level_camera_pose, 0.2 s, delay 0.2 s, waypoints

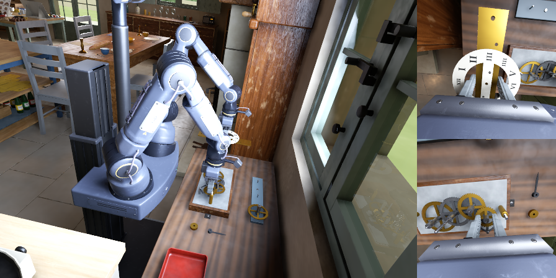R 87 671 780, 0 100 0, -17 0 -99, 26. L 150 599 1072, 0 100 0, -18 0 -98, 48. Base. Camera 750, 6 50 87, 99 -12 0
R522668445500600500483500401026 L538650518500600500482500402048 B500500500

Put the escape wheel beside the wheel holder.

R522667445500600500483500401000 L537649518500600500481500402038
